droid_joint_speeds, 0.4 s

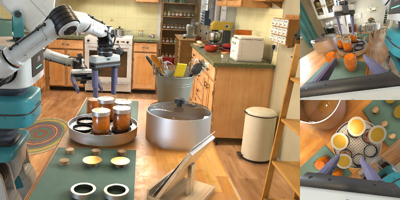R joints 129 6 -114 88 131 -76 119, 422 12 174, 1 0 -100, -78 -62 -1, 84. L joints 98 110 -113 124 -27 53 -90, 335 250 131, 32 -89 -33, -94 -34 0, 108. Torso joints 387. Camera 496 -1515 561, 8 96 -26, 100 -7 5

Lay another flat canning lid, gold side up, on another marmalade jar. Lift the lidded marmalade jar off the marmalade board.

[0.07, 0.73, -0.07, 0.57, -0.22, -0.06, -0.76, 0.34, -0.01, -0.04, -0.38, -0.11, 0.09, -0.17, -0.42, 0.16, -0.001]
